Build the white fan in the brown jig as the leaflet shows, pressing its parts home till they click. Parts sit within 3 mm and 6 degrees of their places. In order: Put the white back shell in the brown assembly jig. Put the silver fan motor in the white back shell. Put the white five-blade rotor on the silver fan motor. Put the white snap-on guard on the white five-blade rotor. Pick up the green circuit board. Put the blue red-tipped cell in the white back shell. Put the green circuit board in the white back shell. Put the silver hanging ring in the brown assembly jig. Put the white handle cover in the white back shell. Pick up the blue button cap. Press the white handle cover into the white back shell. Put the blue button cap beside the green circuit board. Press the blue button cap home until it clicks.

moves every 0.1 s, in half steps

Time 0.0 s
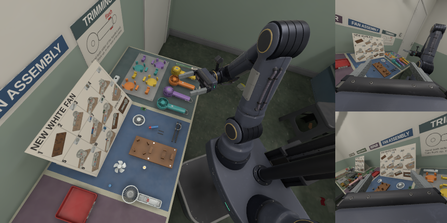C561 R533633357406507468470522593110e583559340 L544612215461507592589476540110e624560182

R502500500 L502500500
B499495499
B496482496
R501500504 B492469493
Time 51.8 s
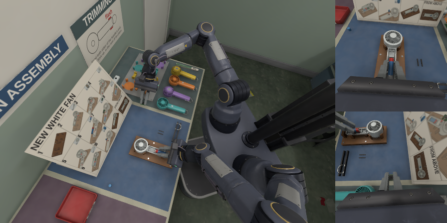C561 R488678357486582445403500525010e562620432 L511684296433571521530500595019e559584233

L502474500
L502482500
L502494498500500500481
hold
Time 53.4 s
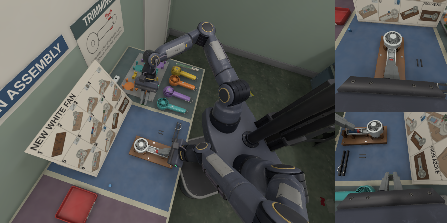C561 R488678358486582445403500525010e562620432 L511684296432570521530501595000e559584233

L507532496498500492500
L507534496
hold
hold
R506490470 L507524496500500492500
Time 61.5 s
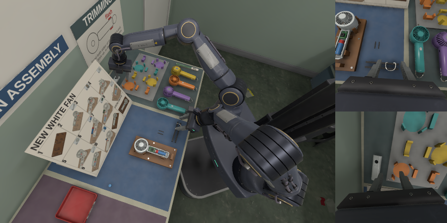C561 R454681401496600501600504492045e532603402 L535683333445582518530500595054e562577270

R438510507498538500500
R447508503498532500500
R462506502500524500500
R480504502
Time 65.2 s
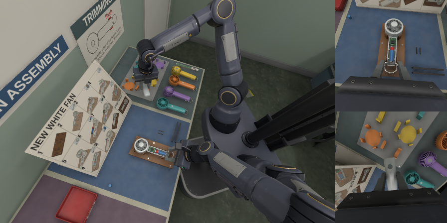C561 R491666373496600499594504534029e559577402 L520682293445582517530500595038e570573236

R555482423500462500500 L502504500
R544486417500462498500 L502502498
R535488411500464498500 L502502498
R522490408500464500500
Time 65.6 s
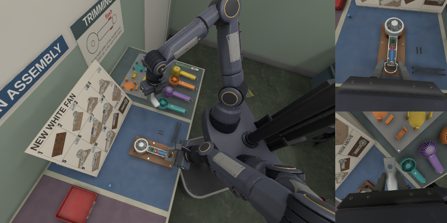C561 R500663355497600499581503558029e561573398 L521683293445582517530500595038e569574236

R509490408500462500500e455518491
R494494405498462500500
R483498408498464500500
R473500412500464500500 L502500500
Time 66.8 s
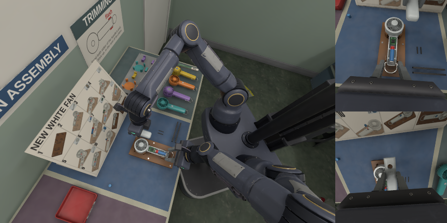C561 R487669314499600497530503595029e527592381 L521683293445582517530500595038e568574236

hold
hold
hold
L502510502
L502520502
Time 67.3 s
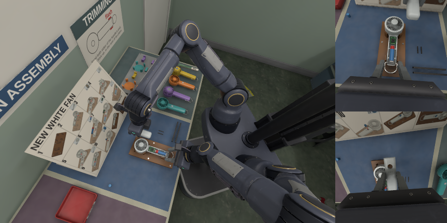C561 R487669314499600497531503595029e527592381 L521685293445582517530500595038e567575236

L502516502
L502508502500502500510
hold
L502500500500500500500
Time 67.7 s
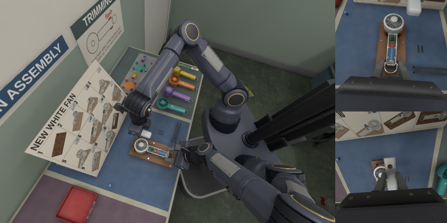C561 R487669314499600497531503595029e527592381 L521687293445582518531500595038e565577236

hold
hold
hold
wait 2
L500472500
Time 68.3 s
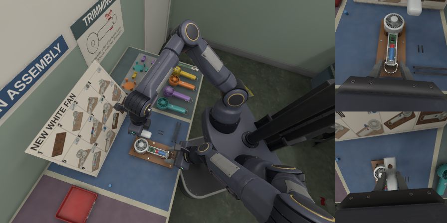C561 R487669314499600497531503595029e527592381 L521686293446582518531500595048e565577236

L495448495500500502480
R504498499 L470442484501500504500
L442448469501500506500
L422462459503500505500
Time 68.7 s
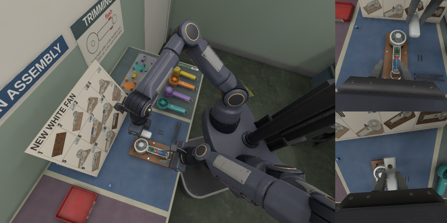C561 R487669314499600497531503595029e527592381 L512675288443580518531500595035e575569235

L413476453503500505500
L408486452502500508500
L406494450502500508500
L406500450502500508500e466530483
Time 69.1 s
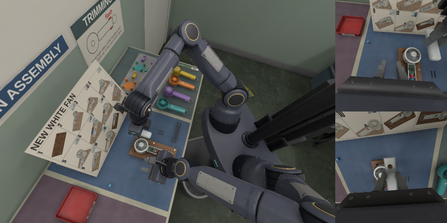C561 R487669314499600497531503595029e527592381 L491673278439577520531500595028e573572233

L408502450502498508500
L410508451502500508500
R505500497 L409514454502500508500
R521504485 L413522455504500507500
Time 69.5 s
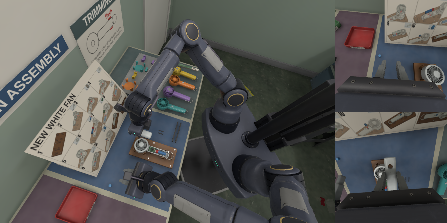C561 R488670314499600497531503595029e527592381 L471675268436574521530500595028e564581227

R541508471e496502491 L417526456504500507500
R560512455 L433530463501500506500
R570516444 L456526476501500506500
R574520444 L479516488
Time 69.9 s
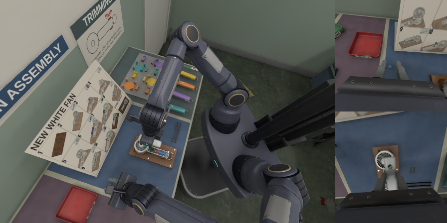C561 R499672305499600497531503595029e527591377 L459681261433571522530500595028e557596219

R573526446 L495508497
R557532460
R535532474
R514522489
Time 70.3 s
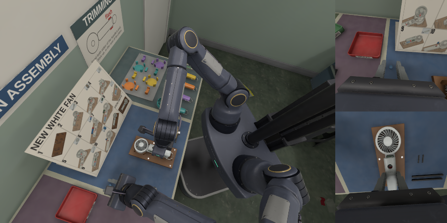C561 R511680296499600497530503595029e524591370 L458682260432570522530500595028e556597219

R505514497
R502506502
R500504502
hold
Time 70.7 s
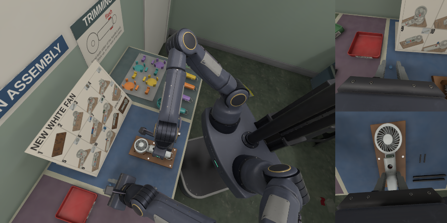C561 R511682296499600497531503595029e524592369 L458682260432570522530500595028e556597219

hold
R502500500
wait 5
R502500502
L501498504
R500500502
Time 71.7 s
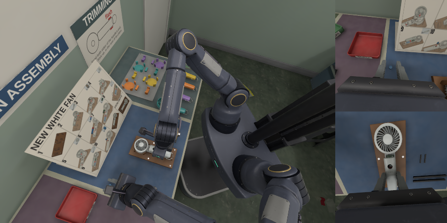C561 R511682296499600497531503595029e523592369 L458682261433570522530500595028e556597219

R500498502
hold
hold
R496508503498500502490 L498518502
R491518506 L495538505
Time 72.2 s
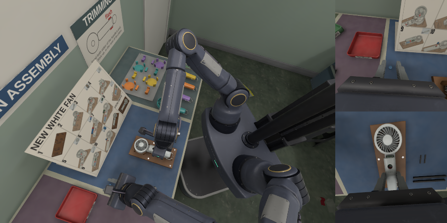C561 R511682296499600496531504595029e523593369 L457684261432570522530500595028e555597220

R493518506 L495544505
R498512502e490516502 L498536502498500500472
R500506500500500500500e492514502 L500520502
R500504500500500500510 L502506502500500500500
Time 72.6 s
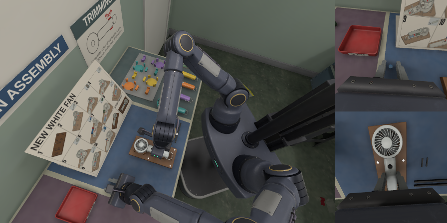C561 R509686297498600496531504595028e522595370 L456691262433571521531500595021e551599226

R502500500500500500509
hold
hold
hold
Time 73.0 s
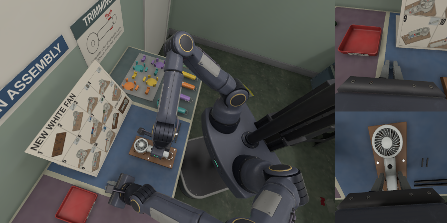C561 R509686297499600496531504595037e522595370 L456692261433571522530500595010e551600225

hold
hold
R502484502
R500472502
R496478503502500500500
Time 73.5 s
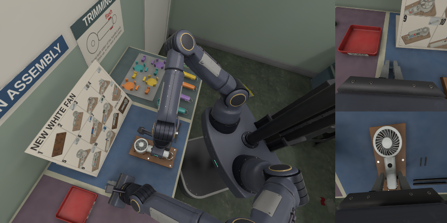C561 R509684297499600496530504595037e523594370 L456692261433571522530500595010e551600225

R494492501504500499462 L502494502
R492500502506500499500 L502468502
R493502504506500499500 L502442500
L504430499
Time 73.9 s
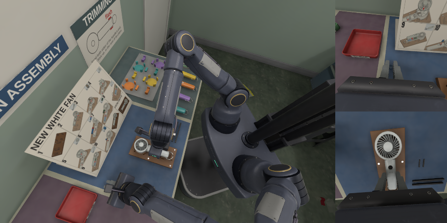C561 R507682297499600500531500595019e522594369 L456685261433571521530500595010e554599221

L502434502
R502500502 L502462502
hold
R500502500
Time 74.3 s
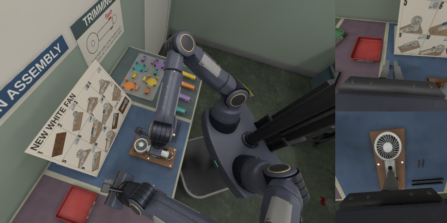C561 R507683297500600500531500595000e522594369 L456677261433571522530500595010e557597218

hold
R502502500 L502498502
R502502502
R504508501
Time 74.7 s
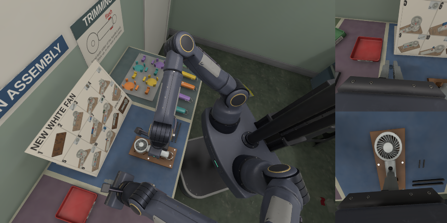C561 R507683297499600500531500595000e522595368 L456677261433571522530500595010e557597218

R504516501
R505522503
R505526503
R507530503
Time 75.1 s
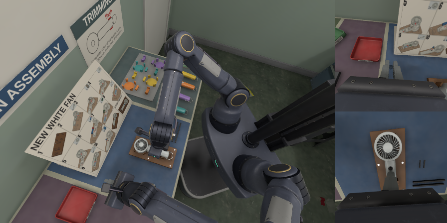C561 R507684297499600500531501595000e522595368 L457677261433571522530500595010e557597218

R507532503
hold
R507534505
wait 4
L500498500
hold
hold
R505524503 L500498500
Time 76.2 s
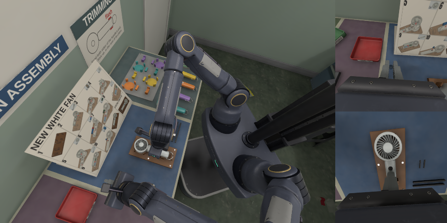C561 R507684297499600500531501595000e522595368 L456677261433571522530500595010e557597218

R505514503
R504506501
R502494502
R500476502500496502500
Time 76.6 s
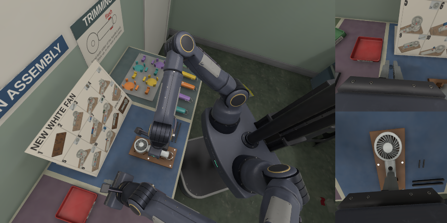C561 R507683297500600500530500595000e522594368 L456677261433571522530500595010e557597218

R495456503500492508540
R480450512500484518500
R464456524499480525500
R454468532497478527500
